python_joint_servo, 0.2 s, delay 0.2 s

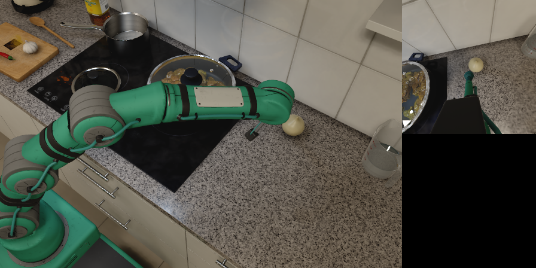R joints 39 32 13 61 15 64 -71, 741 -382 108, 58 10 -81, 3 -99 -10, 40. Torso joints 497. Camera 20 -612 974, 48 36 -80, 60 -80 0
arm.servo_j([0.684, 0.551, 0.219, 1.061, 0.267, 1.112, -1.235])
arm.gripper.move(0.040)
torso.move(0.497)

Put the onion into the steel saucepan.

arm.servo_j([0.735, 0.648, 0.229, 0.981, 0.402, 1.089, -1.356])
